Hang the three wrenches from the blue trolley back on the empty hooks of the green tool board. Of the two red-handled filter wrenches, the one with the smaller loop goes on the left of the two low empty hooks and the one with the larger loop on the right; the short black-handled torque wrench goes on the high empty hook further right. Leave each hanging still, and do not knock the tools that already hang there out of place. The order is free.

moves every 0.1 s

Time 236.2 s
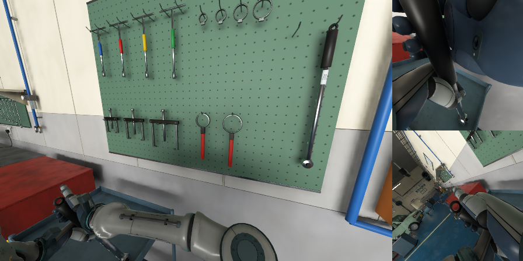C512 R390581330409515462462500592000t565596579i522547590m505540585r489538582l470559591e524569298 L414614347564565541550505414000t519459621i520450619m505445624r488450618l473450606e441525268

Ri500497495l500498499 Lt500466478
Lt500467478
Rm500498494l501498499 L500500500t500474484i500511494m500515492
Ri500497495r500498495 Lt499492495i501502498m500506497
Rl500498499 Lt499505500i501495501m500499500r500499500l500499500
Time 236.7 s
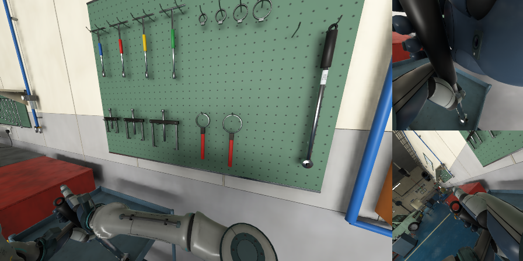C512 R390581330409515462462500592000t565596579i521547589m505539585r489538582l470558589e524569298 L414614347564565541550505414000t519460620i518449618m505445624r488451617l473450606e441525269

Rl500498499 Lt499507500i502493501m500497500r500496500l500497501
Ri500497495m500498494l500498499 Lt498508500i501492501m500495500r500493501l499495501
Rl500498499 Lt497517501i501481504m500484500r499481502l499484502
Ri500497495m500498494l500498499 Lt497514501i501483503m500488499r499481502l499481501
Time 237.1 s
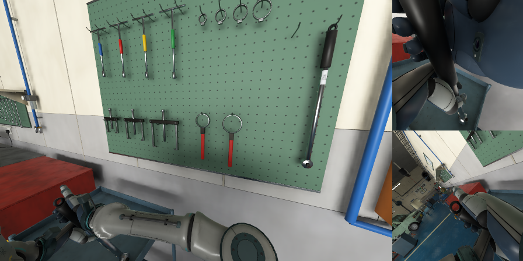C512 R390581330409515462462500592000t565596579i521545589m505538584r489537581l470556588e524569298 L414614347565564541550505413018t518471621i520437621m505438624r488442618l472442607e441525269

Rm500498493r500499495l501498499 Lt497508501i501490502m499490499r500485501l500487501
Rl501498498 Ll501492500
Ri500497494r500499495 Lr500498500l501496500
Rl500498498 Lt500499500
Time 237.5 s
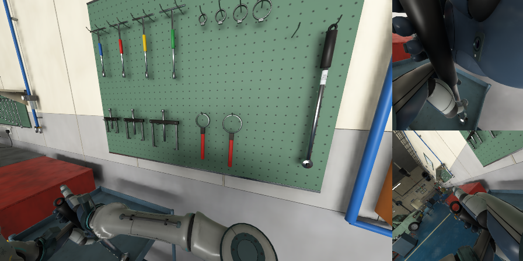C512 R390581330409515462462500592000t565596579i521545589m505537584r489536580l471554587e524569298 L414614347565564541550505413036t515479622i521427623m504428623r488427619l472427608e441525269

Rr500499495 L500500500t500499500
Rl500498498
Rr500499495
Rl500498498 Lt500499500i500501500
R500499500 Lt500503500i500497500m500496500r500496500l500496499
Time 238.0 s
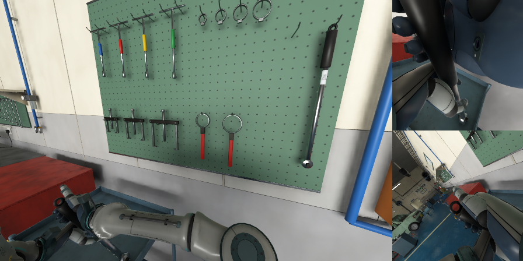C512 R390581330409515462462500592000t565596579i521544588m505537584r489536580l470552584e524569298 L414614347565565541550505413035t515478622i521428623m504427623r487427619l473426608e441525269

R502497505497502504500m500499493r500499495l500498498 L501500504500502498500
R504493511496505506500 L503500508500504495500
R507490517495508508500l501498498 L503500510501505492500
R510488520495509510500r500499495 L503500510504504491500
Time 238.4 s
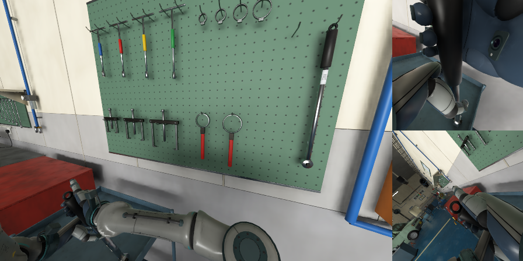C512 R392578336405508470470501595000t565596579i521544588m505537583r489536580l471550582e525569298 L416614350572558538545502411042t515481622i521424623m504424623r487424619l473422607e437527270

R513488523495511511500l500498498 L504501510505503489500
R515488524495512512500 L505502511505502488500
R517490524496512512500r500499495l500498498 L505505511505502488500
R518492524496512511500m500499493 L505506511504503488500
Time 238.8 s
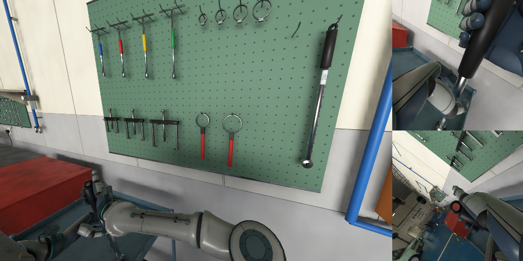C512 R399573348401491487487504599000t565596579i521544588m505536583r489535579l471549580e529570300 L418615355583541538542501409042t515481622i521424623m504424623r487424619l473422607e427532273

R518495522496512510500r500499495l501499498 L505507509503503488500
R516497518496510510500l501499498 L505507508502502489500
R514498514497508508500m500499493r500499495 L503506506502502491500
R511500511498507507500l500499498 L502505505501501493500
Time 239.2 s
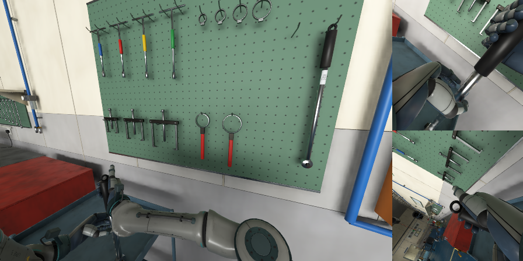C512 R406571356402482502501509600000t565596579i521544588m505536583r489535579l471548578e531570301 L420617358589527536538498408042t515481622i521424623m504424623r487424619l473422607e419538277

R505500506499504506500 L502504503
Rr500499495l500499498 L500501501500500499500
Rm500499493
Rl500499498
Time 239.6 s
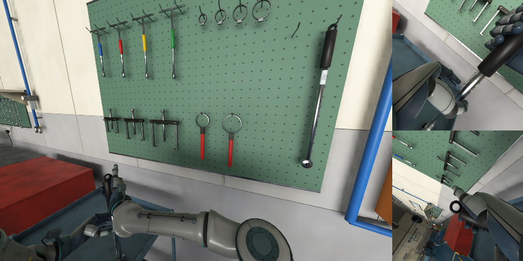C512 R407571357402480505503510599000t565596579i521544588m505536583r489534579l471547577e532570301 L420617359590525536538497408042t515481622i521424623m504424623r487424619l473422607e418540277

hold
hold
Ri500497494l500499498 L501500498t500494500i500504500m500505500r500505500l500505501
Rr500499494 L502500496
Rm500499493 L502500496i500504500m500505500r500505500l500505500
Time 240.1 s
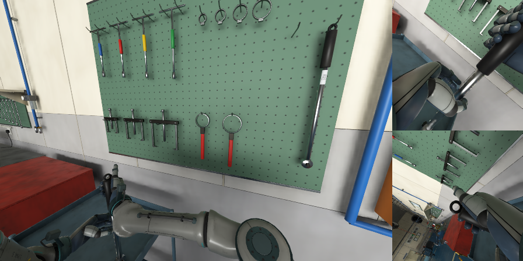C512 R407571357402480505503510599000t565596579i521543588m505536582r489534578l471547577e532570301 L421617358590525536538497408033t515476622i521428623m504428623r487428619l473427608e418539277

L502501496t500496500i500503500m500505500r500505500l500504500
Rl500499498 Lt500497500i500504500m500505500r500505500l500504500
Rm500499493 L500500499t500497500m500505500r500505500l500506500
Lt500496500i500504500m500505500r500505500l500505500
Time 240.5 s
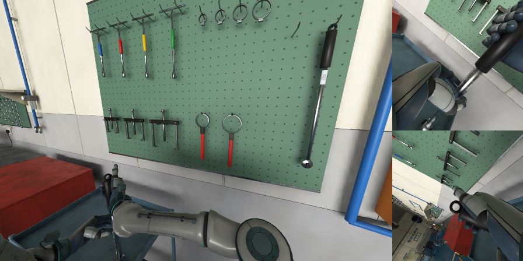C512 R407571357402480505503510599000t565596579i521543588m505535582r489534578l471547577e532570301 L422617357590525536538497408024t515472622i521432623m504434623r487434619l473433608e418539276

Li500504500m500505500r500505500l500505500
Lt500496500i500504500m500505500r500505500l500505500
Lt500496500i500504500m500505500r500505500l500505500
Lt499501500i500504500m500505500r500505500l500505500
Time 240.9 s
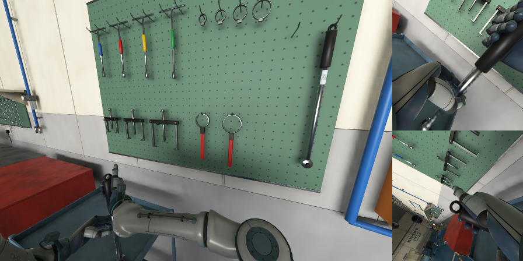C512 R407571357402480505503510599000t565596579i521543587m505535582r489534578l471547577e532570301 L422617357590525536538497408016t515470622i521437623m504440623r487440620l473439608e418539276

Li500504499m500505500r500505500l500505500
L499501501i500504499m500500499r500500499l500505499
Lm500499499r500499499l500505499
Lt500499500i500499500
Li500499500l499500500
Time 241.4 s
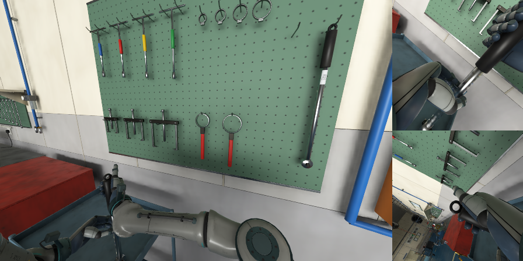C512 R407571357402480505503510599000t565596579i521543587m505535582r489534578l471547577e532570301 L422617357590525536538497408016t515472622i521441622m504440623r487441619l473446607e418539277

Lr500499500
hold
R499500500500500500500 Lt500497500i500496501l500498501
Lt500493499i500497501m500501500l501496501
Rm500499493
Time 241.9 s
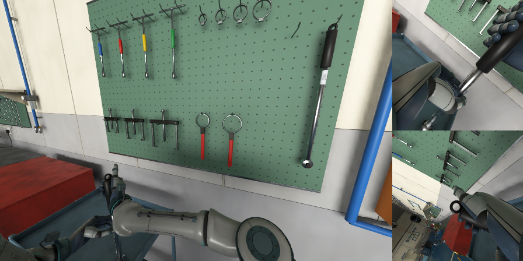C512 R407571357402481505503510599000t565596579i521543587m505535582r489534578l471547577e532569301 L422617357590525536538497408016t515470622i521437623m504440623r487440619l472443608e418539276

Lt500492498i500501500m500502500l500499500
hold
R500500500m500499494r500499495 Lt501485495i499505499m500505498
Ri500503502m500504504r500503504l500501503 Lt504471487i499513496m500509496r501502499
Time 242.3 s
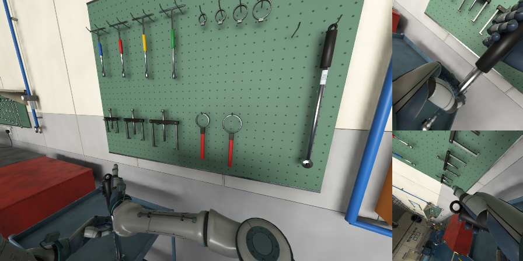C512 R407571357402481505503510599000t565596579i521543587m505535582r489534578l471547577e532570301 L422617357590525536538497408012t515468622i521440622m504441623r487440619l472442608e418539276

Ri500512510m500518519r499517519l500505509 Lt506460477i499520493m501513494r501504499
Ri501516512m500526521r499525523l499507510 Li499517494
Rt499500501i500514510m500522518r499519515l499508510 Lt505463479i499517494m501513494r500504499l500501500
Ri501512507m500513509r500511508l499507507 Li500518493r500505498
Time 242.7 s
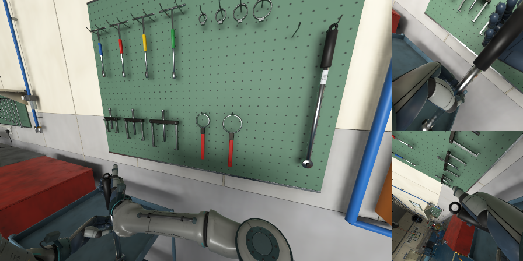C512 R407571357402480505503510599000t565596580i522560601m505561606r488557601l470556589e532570301 L422617357590525536538497408008t515465621i520441622m505442623r488440619l472442608e418539276

Rm500508505r500507504l499505504 Li501519493
Rl500503502
R500502499500500501500i501519506m500523507r498522507l498515504
R501509494501497504500m500521507l498513504
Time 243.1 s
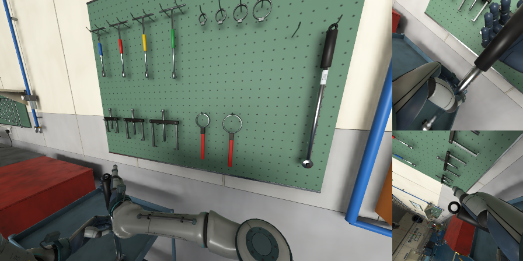C512 R407572357402479504502510600000t564596580i523575607m505578613r487573609l469567595e532571301 L422618357590525536538497408008t516466621i525443622m505443623r487441618l472443608e418539276

R503515489501495504500i500516504m500518505r499516504l498511503
R503520490500494503500i500510501m500510501r499510501l499507501
R501523492500493502500l499505500
R499522493500493501500l499504500 Lt505462478i495514494r501502499
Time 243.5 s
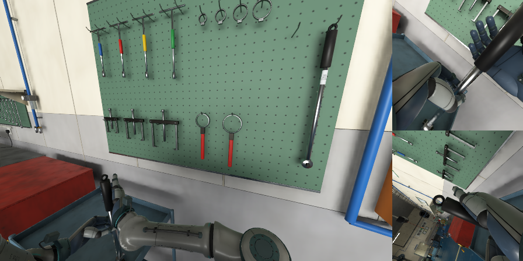C512 R409580353403475495492509599000t564596580i523588609m505592616r486586611l467577596e536580304 L421618357590525536538497408007t516466622i524445621m505443622r487441618l472443608e418539276

R499518495499494500500r500501500
R499511497
hold
Rl500499500
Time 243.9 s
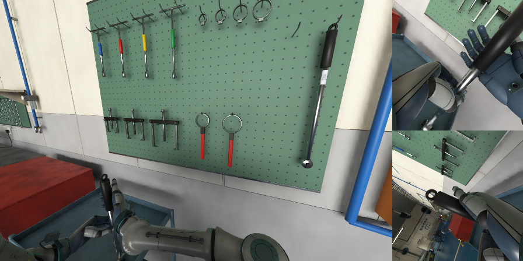C512 R408583352404475491488509599000t564596580i523589609m505592616r486587611l467578596e537585305 L421617357590525536538497408006t515465621i518444621m505443622r488440618l472443608e418539276

R500500499
hold
R500500500501500500500l500499500
R499500500503500498500
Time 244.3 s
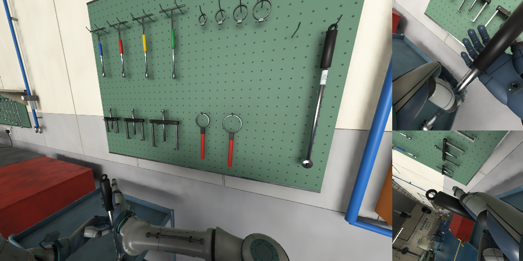C512 R408583351403476490488508599000t564596580i523589609m505592616r486587611l467577596e537585305 L421617357590525536538497408006t515465621i518444621m505443622r488440618l472443608e418539276

R498500501504500496500l500499500
R497500501504500495500
R498500500504500495500
hold
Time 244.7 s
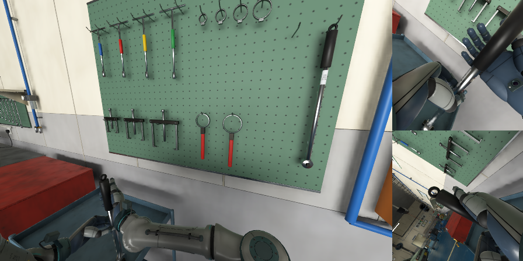C512 R408584352402482489489503599000t564596580i523589609m505592616r486587611l467577596e537582305 L421617357590525536538497408006t515464621i518444621m505443622r488440618l472443608e418539276

Rt501499500 Lt506465479m500513493
Ri500496500m500496500r500496500l501497500
Ri499484498m500483497r501484497l502487497
Ri499485497m500483497r501484497
Ri499485496m500484495r501485495l502488496
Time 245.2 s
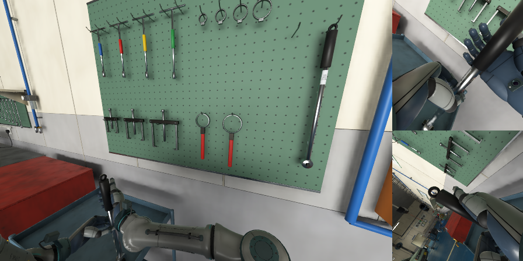C512 R408584351402483489489503599000t564596580i522576608m505578613r487574609l469566594e537582305 L421617357590525536538497408006t515464621i518444621m505443622r488440618l472443608e418539276

Rt501500500i500486494m500485493r501486494l502488495
Ri500487494m500486493r501487493l501489494
Ri500488492m500487492r501487492l500501501
R499500500i499489491m500488490r501489491
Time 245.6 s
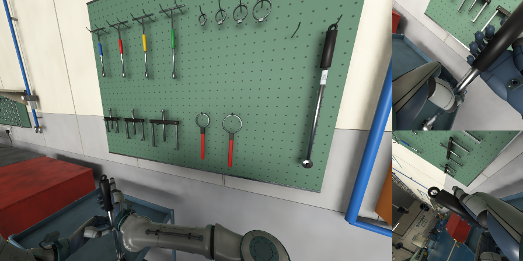C512 R407584352402483489488502599000t565596580i522559600m505560605r488557600l470556590e536582305 L421617357590525536538497408005t515464621i518444621m505443622r488440618l472443608e418539276

Ri499489490m500487489r500488490
Ri500501501m500487488r500488488
Rm500487486r500488487
Ri500500499m500495494r501495494l500498499
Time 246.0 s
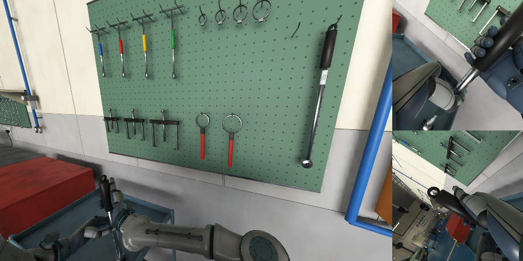C512 R407583352402483489488502599000t565596579i522555597m505546592r488543589l470560593e536582305 L422617357590525536538497408005t515464621i518445621m505443622r488440618l472443608e418539276

Ri500499499m500500499r500500499
Ri500498498m500500498r500500499l500497499
Ri500497497r500499498l500497498 Lt505466480i502514495r500503499
Ri500496496m500498496r500498497l500497498
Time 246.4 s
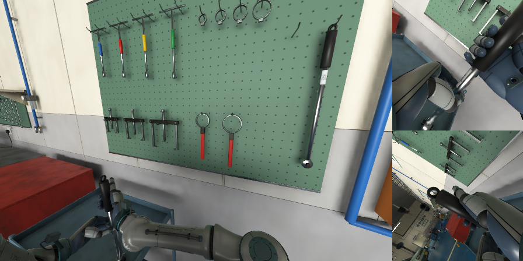C512 R407583351402482489488502599000t565596579i522554595m505544590r489542587l470557591e536583305 L422617357590525536538497408004t516464621i519445621m505444622r488440618l472443608e418539276

Ri500496495m500498495r500498496l501496498
Ri500496495l501497498 Lt504466481i499511496
Rm500498494r500498496
Ri500497495m500498494r500498496l500498498
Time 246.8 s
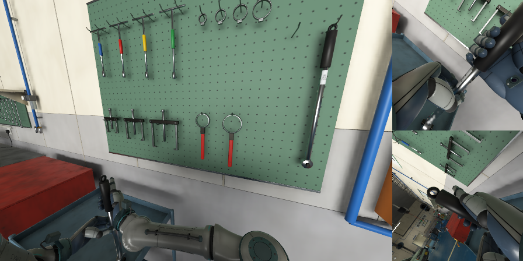C512 R407583351402482489488502599000t565596579i521551592m505542588r489540585l471553589e536583305 L422618357590525536538497408004t516464621i520445621m505444622r488440618l472443608e418539276

Ri500497495m500498494r500498496
Rr500498495l500498498 L500500500i500512495
Ri500497495m500498494l500498498
hold
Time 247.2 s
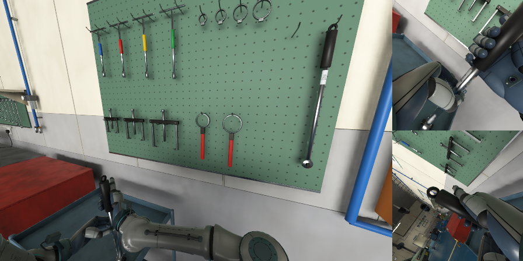C512 R407583351402482489488502599000t565596578i522550591m505541586r489539583l471552587e536583304 L423618357590525537538497408003t516463621i520445621m505444622r488440618l472443608e418538276

Ri500497495m500498494r500498495l500498498
hold
Rl500498498 L500500500500500500500
Ri500497495m500498494
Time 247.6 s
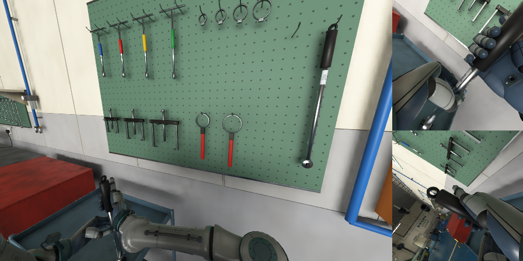C512 R407583351402481489488502599000t566596578i522549590m505541585r489538581l471549584e536583304 L423618357589525537539497408003t516462620i520445621m505444622r488440618l472443608e419538276

Rr500498495l501498498
Lt504468482i500512496r500505499
Ri500497495l500498498 L500500500500500500500
Rm500498494
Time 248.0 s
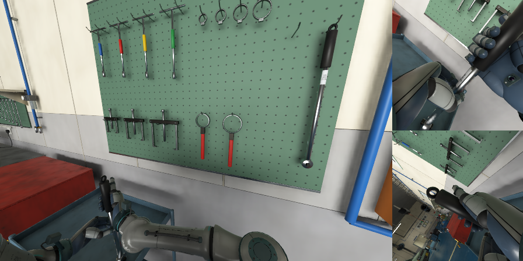C512 R407583351402481489488502599000t566596578i522549590m505540584r489538581l472548583e536583304 L423618356589525537539498408003t516462620i521444621m505444622r488440618l472443608e419538276

Rl500498498
Ri500497495
Rl500499498 Lt502475488i499509497m500509496
Rr500499495l500499498 Lt501491497i500503499m500503499r500501500
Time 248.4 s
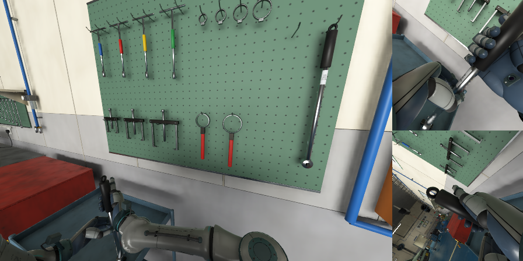C512 R407583351402481489488502599000t566596578i522548589m505539584r489537580l472546580e536583304 L423618356589525537539498408003t516462620i521444621m505444622r488440619l472443608e419538276

Lt500501500i500499500m500499500r500499500l500499500
Ri500497495m500498494r500499495l500498498 Lt500503500i500497500m500497500r500497500l500496500
Lt500504499i500495500m500495499r500495500l500495500
Rr500499495l500499498 Lt500517500i500481501m500486500r500486500l499482500
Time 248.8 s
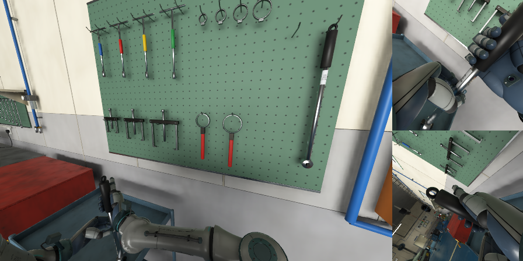C512 R407583351403480489488502599000t567596578i522547589m505538583r489537579l472545579e536584305 L423618356589525537539498408010t516466621i521441621m504441622r488437619l472439608e419538276

Ri500497495l500499498 Lt499518501i500484502m500485501r500489501
Rm500498494r500499495 Lt499511501i500490501m500488501r500491500l500489499
Rl500499498 Li500497500l501495499
Lt500499500r500498500
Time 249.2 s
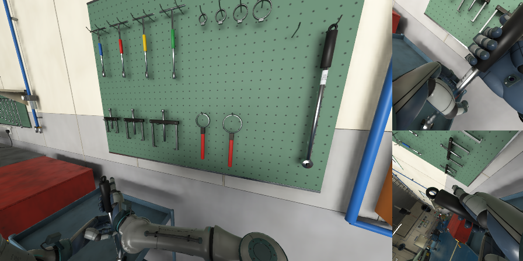C512 R407583351403480489488502599000t567596578i522546588m505538583r489536578l472545578e536584305 L423618356589525537539498408041t515482622i521425623m504425623r487424619l472423607e419538276

Rr500499495 Ll501500500
Rm500499494l500499498 Lm500499500
Ri500497495
Ll500499500
Rr500499495l500499498
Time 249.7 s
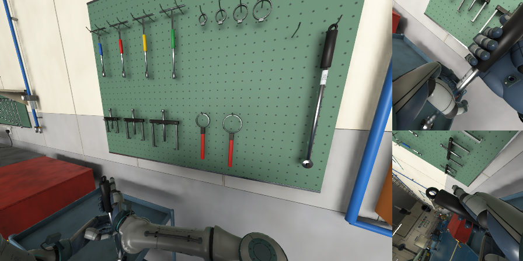C512 R407583351403480489488502599000t566596578i521546588m505537582r489536578l472544577e536584305 L423618356589525537539498408041t515481622i521424623m504424623r487424619l473423607e419538276

Ll499499500
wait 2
L501500500
hold
L501500500500501499500
hold
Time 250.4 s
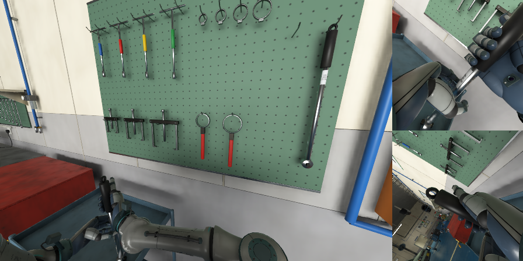C512 R407583351403480489488502599000t566596578i521546588m505537582r489535577l472544576e536584305 L423618356590525536538497408041t515481622i521424623m504424623r487424619l472422607e418538276

L500500500500500500500
R502500502l500499498 L500498500
R502494502e502485500 L501492500e501492500
R502485501m500499494e501476500 L501484500e501484500
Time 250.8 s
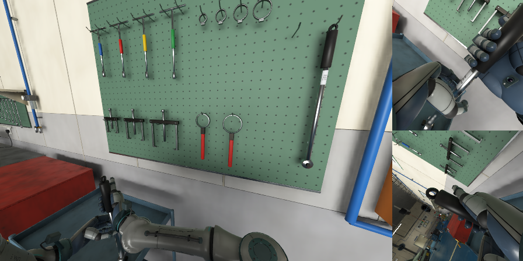C512 R407584351402481489488503599000t566596578i521546588m505537582r489535577l472544575e536584304 L423617356590525536538497408041t515481622i521424623m504424623r487424619l472422607e419538276

R502474500r500499495l500499498e501469499 L500477500e501478499
R501470499i500497494m500499494e500468499 L500473498e502476498
R500471499l500499498e499469499 L501475498e502477499
R500476499500500497500m500499494e499473499 L501479499e500480500
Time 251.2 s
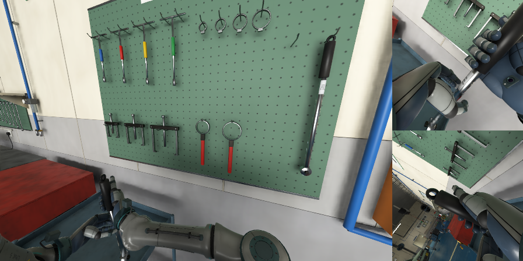C512 R407582351402482489488503599000t566596578i521545588m505537582r489535576l472543574e536582304 L423616356590525536538497408041t515481622i521424623m504424623r487424619l472422607e420537275

R500479500r500499495l500499498e500475499 L500481500e499481500
R500480500e499476499 L500481500e499481500
R500479499501500498500m500499494e499476499 L500480499e500481501
R501481499l500499498e499478500 L501483499e499482502
